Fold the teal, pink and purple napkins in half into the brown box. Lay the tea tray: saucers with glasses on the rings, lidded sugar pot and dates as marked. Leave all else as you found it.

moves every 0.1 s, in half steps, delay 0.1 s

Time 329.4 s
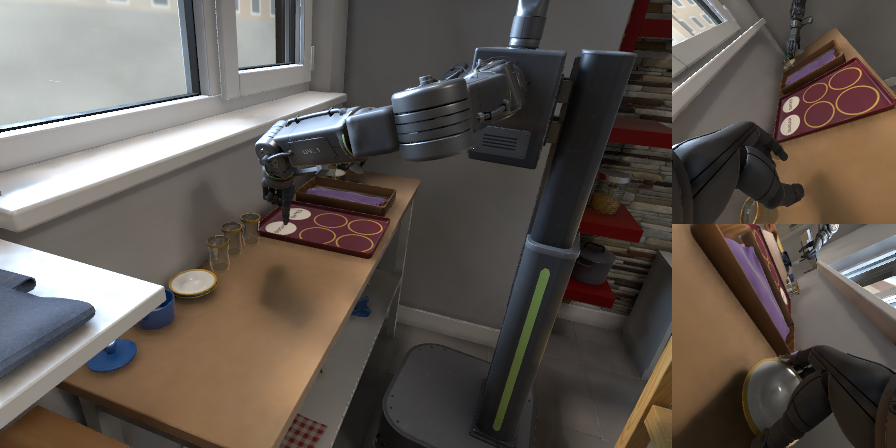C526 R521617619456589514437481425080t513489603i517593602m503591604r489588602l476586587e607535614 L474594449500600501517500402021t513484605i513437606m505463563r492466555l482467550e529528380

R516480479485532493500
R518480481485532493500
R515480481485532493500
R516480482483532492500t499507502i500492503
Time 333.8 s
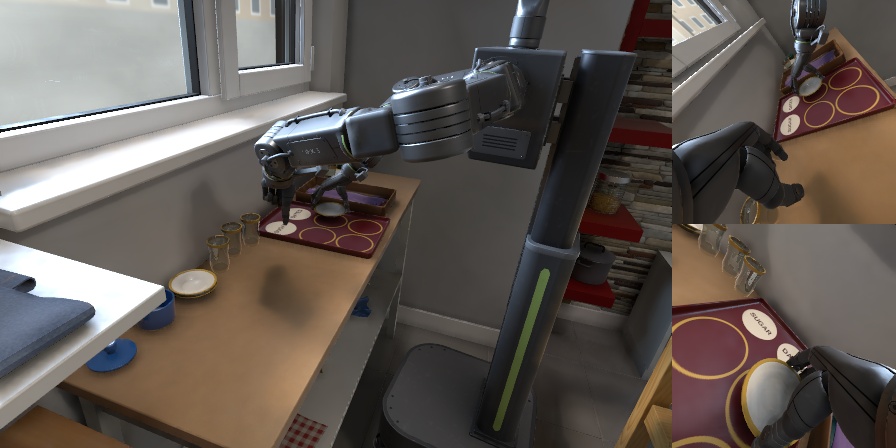C526 R499621523500600500401500517080t512490603i517592603m503591604r489587603l476585587e558547579 L474594449500600501517501402021t513484605i513437606m505463563r492466555l482467550e529528380

hold
hold
hold
R503498502500502500500
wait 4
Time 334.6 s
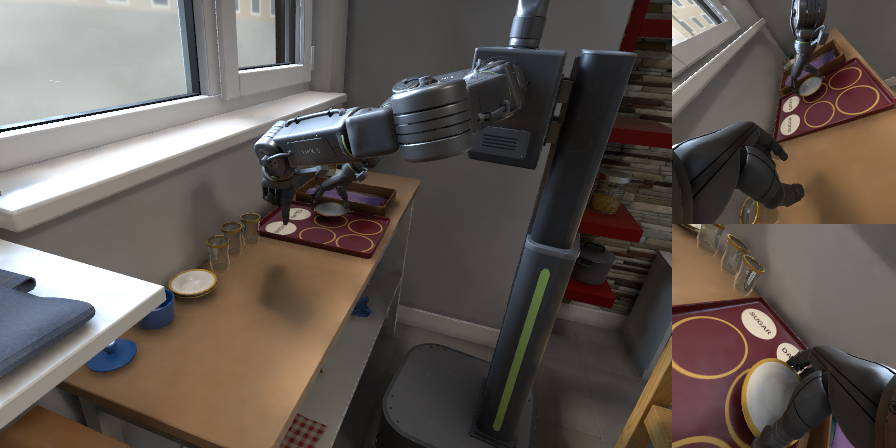C526 R499621523500600500402500518080t512490603i517592603m503591604r489587603l476585587e558547579 L474594449500600501517501402021t513484605i513437606m505463563r492466555l482467550e529528380

R503502500497500500500
R503508500
R504512501496500502500
R504514501495498504500
R504514501493498502500
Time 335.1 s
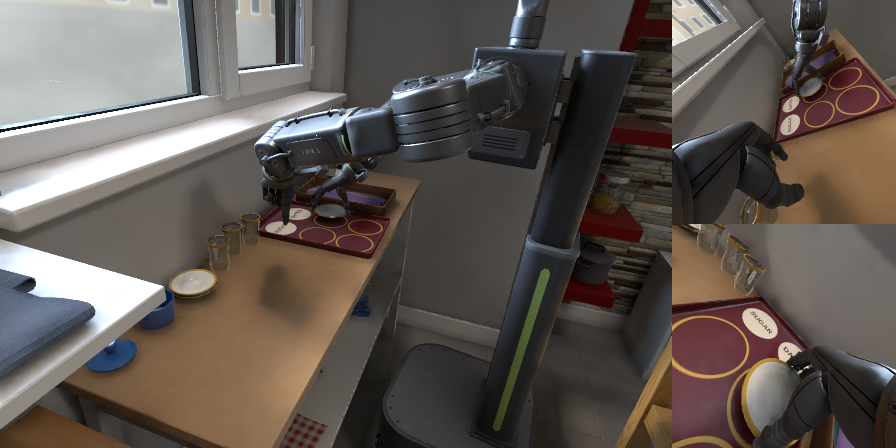C526 R499623523499600498402500518080t512490603i517592603m503591604r489587603l476585587e559548579 L474594449500600501517501402021t513484605i513437606m505463563r492466555l482467550e529528380

R504514501
R504512501496500502500e501506498
R504512501
R503510500
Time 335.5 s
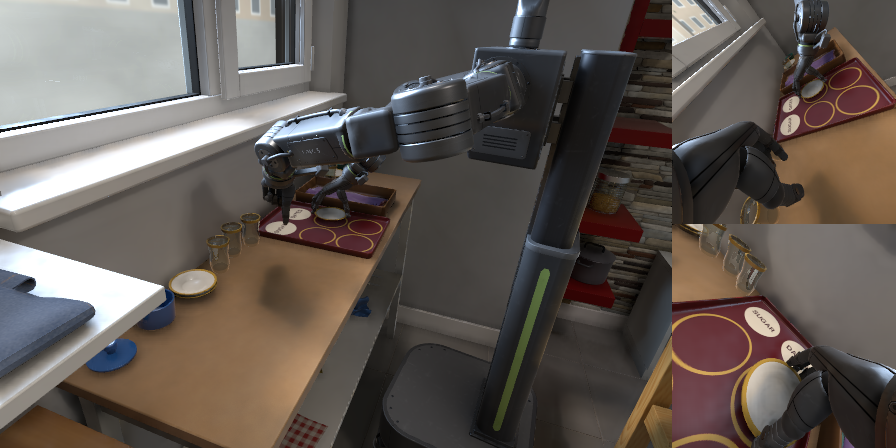C526 R500625523499600496402499517080t512490603i517592603m503591604r489587603l476585587e560549580 L474594449500600501517501402021t513484605i513437606m505463563r492466555l482467550e529528380

R503510500
R503508500
R503508500
R502498501
